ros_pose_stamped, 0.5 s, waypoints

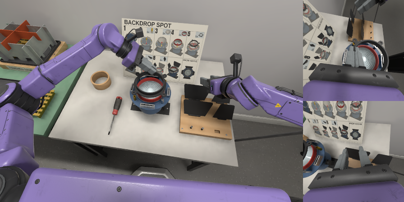R 508 -195 963, 73 24 -64, 30 -95 -1, 34. L 531 34 980, -6 -76 -64, -100 9 -1, 4. Base. Head 4 59. Camera 119 4 1417, 51 4 -86, 8 -100 0
right_pose: {position: {x: 0.5075, y: -0.1946, z: 0.9634}, orientation: {x: -0.896, y: -0.138, z: -0.416, w: 0.068}}
right_gripper: {position: 0.0342}
left_pose: {position: {x: 0.5306, y: 0.0340, z: 0.9797}, orientation: {x: 0.611, y: -0.670, z: 0.287, w: 0.309}}
left_gripper: {position: 0.0044}
base: {forward: 0.0000, left: 0.0000, turn_left: 0.000}
head: {pan: 0.078, tilt: 1.029}

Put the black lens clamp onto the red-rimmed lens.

right_pose: {position: {x: 0.5066, y: -0.1938, z: 0.9638}, orientation: {x: -0.897, y: -0.139, z: -0.416, w: 0.064}}
left_pose: {position: {x: 0.5323, y: 0.0293, z: 0.9695}, orientation: {x: 0.598, y: -0.682, z: 0.285, w: 0.311}}
left_gripper: {position: 0.0000}
base: {forward: 0.0000, left: 0.0000, turn_left: -0.001}
head: {pan: 0.084, tilt: 1.018}
